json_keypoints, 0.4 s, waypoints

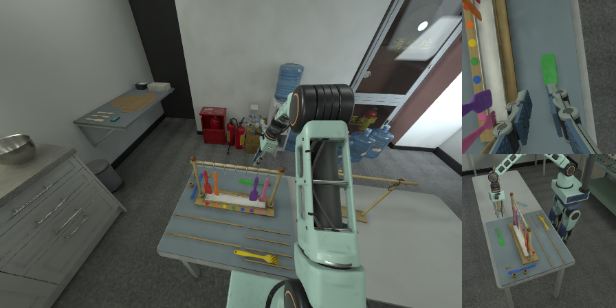R 614 117 1005, 3 26 -96, 99 13 6, 24. Base. Camera 2 150 1599, 73 13 -67, 17 -98 0
{"arm": {"points": [610.3, 85.2, 1120.6, 591.8, 114.1, 1003.5, 635.3, 119.8, 1006.3]}, "base": [0.0, 0.0, 0.000]}

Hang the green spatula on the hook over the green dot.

{"arm": {"points": [643.0, -2.8, 987.3, 614.7, 45.1, 877.3, 670.9, 48.0, 878.5]}, "base": [0.1, 0.0, 0.000]}
